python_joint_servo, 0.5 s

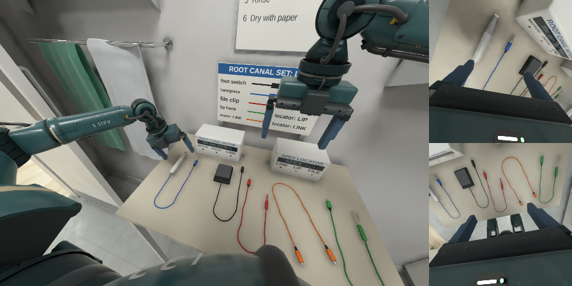R joints 116 23 -90 95 -65 98 -106, 413 -52 1161, 0 0 -100, 0 -100 0, 110. L joints 74 72 -76 107 -88 71 -127, 461 306 962, 20 -28 -94, 31 -89 34, 110. Torso joints 413. Base. Camera 110 28 1353, 74 26 -63, 33 -94 0
right.servo_j([2.027, 0.400, -1.565, 1.655, -1.134, 1.713, -1.853])
right.gripper.move(0.110)
left.servo_j([1.286, 1.259, -1.333, 1.870, -1.535, 1.233, -2.208])
left.gripper.move(0.110)
torso.move(0.413)
base.move(0.000, 0.000, 0.000)

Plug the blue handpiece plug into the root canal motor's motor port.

left.servo_j([1.563, 1.076, -1.729, 1.845, -1.683, 1.136, -2.173])
